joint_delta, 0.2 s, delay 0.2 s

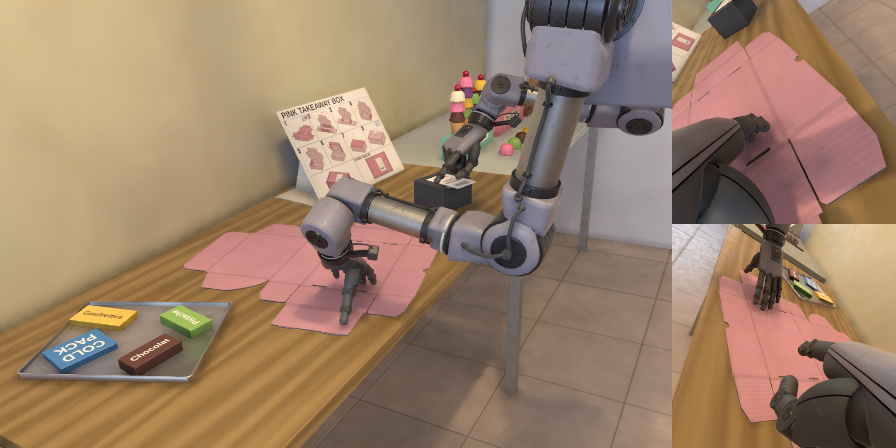R joints -9 40 118 68 -74 -45, 391 -309 905, 2 4 -100, 47 88 5, 0, tips 33 78 96, 30 140 101, 5 40 63, -11 37 59, -25 29 62. L joints 6 -5 94 25 -91 -73, 427 164 788, -2 10 -99, -25 96 10, 96, tips 16 26 117, 30 -140 101, 5 -150 106, -20 -141 101, -44 -120 88. Torso joints 518. Base. Camera -138 1059 1387, 51 -77 -37, -84 -53 -6

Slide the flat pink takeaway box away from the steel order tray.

R499503500502502500500t500500500i500500500m500500500r500500500l499503495 L499500474500525485500t500500500i500500500m500505504r500500499l500500499
